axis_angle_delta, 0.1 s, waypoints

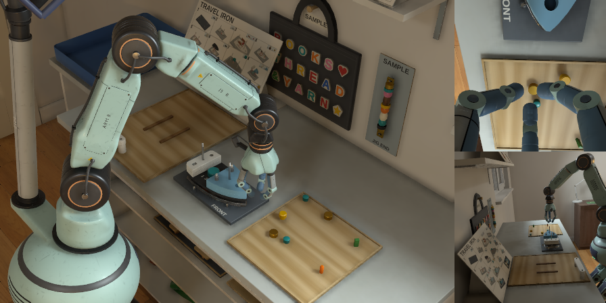R 337 -226 133, 0 1 -100, 88 -48 -1, 19, tips 0 -17 146, 15 9 146, -15 8 147. Base. Camera -560 -1107 1261, 52 58 -62, 75 -66 0

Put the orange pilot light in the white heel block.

position: 0.4 -11.4 -3.3; rotation: -0.24 -0.01 -0.97 3.1; thumb: 0.0 0.1 0.0; index: -0.1 -0.1 0.0; middle: 0.0 0.0 0.0
base: 0.0 0.0 0.0
